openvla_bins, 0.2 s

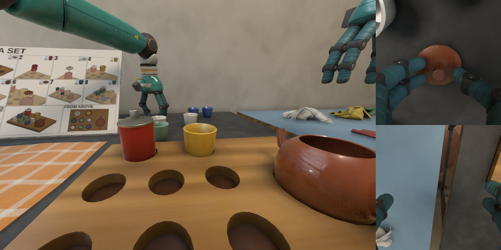R 352 -103 264, -1 95 30, -96 8 -28, 112, tips 0 -65 145, 12 64 147, -12 63 147. L -131 -37 492, 1 93 38, -92 -14 37, 32, tips 0 25 145, 12 -24 147, -12 -24 147. Base. Head -6 17. Camera 942, 0 -96 -29

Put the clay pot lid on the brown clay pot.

128 128 128 128 128 128 227 128 128 128 128 128 128 128 128 128 128 128 128 128 128 128 46 128 124 129 128 132 127 128 132 127 128 128 128 128 128
